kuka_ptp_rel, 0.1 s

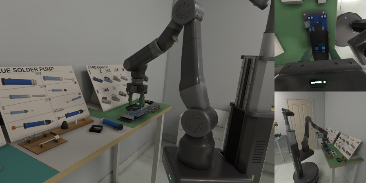R joints 42 21 101 1 58 -99, 305 -306 76, 1 1 -100, -84 55 0, 57. Torso joints 353. Base. Camera 382 706 360, -8 -98 -20, -100 6 8

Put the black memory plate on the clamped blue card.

PTP_REL {A1 0.31, A2 0.58, A3 0.04, A4 0.00, A5 -0.62, A6 -0.31}
GRIP(47.2)
